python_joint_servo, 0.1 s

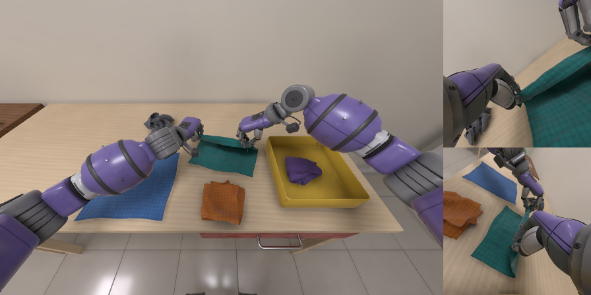R joints 86 39 -59 90 85 -68 -34, 544 -95 896, 1 0 -100, 29 96 0, 0, tips 16 43 123, 21 55 125, 4 57 125, -12 51 121. L joints 69 40 -57 105 9 -49 53, 610 93 877, 42 -12 -90, -87 24 -44, 0, tips 17 -43 122, 21 -58 125, 4 -57 124, -13 -53 121. Torso joints 413. Base. Head 0 48. Camera 172 0 1292, 67 0 -74, 0 -100 0
right.servo_j([1.509, 0.687, -1.024, 1.572, 1.492, -1.181, -0.586])
right.gripper.move(0.000)
right.move_thumb(0.016, 0.043, 0.123)
right.move_index(0.021, 0.055, 0.125)
right.move_middle(0.004, 0.057, 0.125)
right.move_ring(-0.012, 0.051, 0.121)
left.servo_j([1.202, 0.690, -1.003, 1.839, 0.163, -0.858, 0.927])
left.gripper.move(0.000)
left.move_thumb(0.017, -0.043, 0.122)
left.move_index(0.021, -0.058, 0.125)
left.move_middle(0.004, -0.057, 0.124)
left.move_ring(-0.013, -0.053, 0.121)
torso.move(0.413)
base.move(0.000, 0.000, 0.000)
head.move(0.002, 0.837)

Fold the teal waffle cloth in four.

right.servo_j([1.467, 0.706, -1.034, 1.637, 1.461, -1.151, -0.555])
right.move_thumb(0.017, 0.054, 0.118)
right.move_index(0.020, 0.047, 0.122)
right.move_middle(0.004, 0.052, 0.123)
right.move_ring(-0.012, 0.052, 0.121)
left.servo_j([1.166, 0.715, -1.001, 1.880, 0.151, -0.872, 0.936])
left.move_thumb(0.017, -0.052, 0.118)
left.move_index(0.020, -0.052, 0.122)
left.move_middle(0.004, -0.054, 0.123)
left.move_ring(-0.013, -0.054, 0.121)
